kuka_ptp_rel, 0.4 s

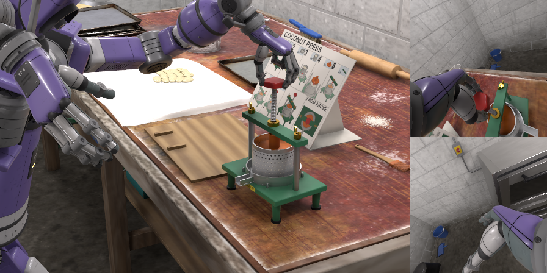R joints 90 131 -28 122 105 -76 114, 303 -458 1324, 72 32 -61, 12 -93 -34, 96, tips 15 -12 123, 21 106 124, 4 106 125, -13 107 122. L joints 90 48 -37 91 63 -90 15, 585 269 1126, -2 -2 -100, -97 24 1, 42, tips 15 -17 124, 24 -74 126, 7 -75 125, -10 -43 55. Torso joints 462. Base. Camera 470 -1335 1678, -3 92 -40, 100 3 -3

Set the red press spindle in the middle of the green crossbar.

R: PTP_REL {A1 -0.18, A2 -0.04, A3 0.22, A4 0.07, A5 -0.01, A6 -0.02, A7 0.18}
L: PTP_REL {A1 -0.79, A2 0.29, A3 0.07, A4 0.29, A5 -0.06, A6 0.60, A7 -0.02}
L: GRIP(27.5)
